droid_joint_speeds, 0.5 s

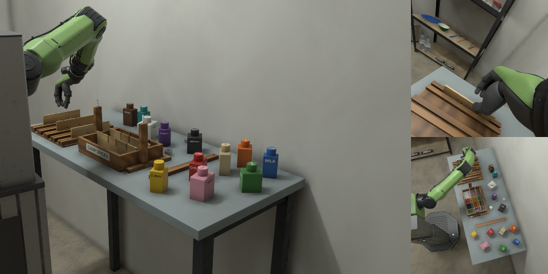R joints -45 125 79 24 121, 559 -467 93, 2 9 -100, 98 18 3, 21, tips 15 29 124, 23 65 126, 6 65 125, -10 40 66. Torso joints 640. Base. Camera -1171 189 557, 73 -60 -32, -63 -78 4

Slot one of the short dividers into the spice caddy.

[-0.08, 0.03, 0.07, -0.19, 0.02, 0.79, 0.000, 0.000, 0.000, 0.000, 0.000, 0.000, 0.000, 0.000, 0.000, 0.000, 0.000, 0.000, 0.000, 0.000, 0.000, 0.000]
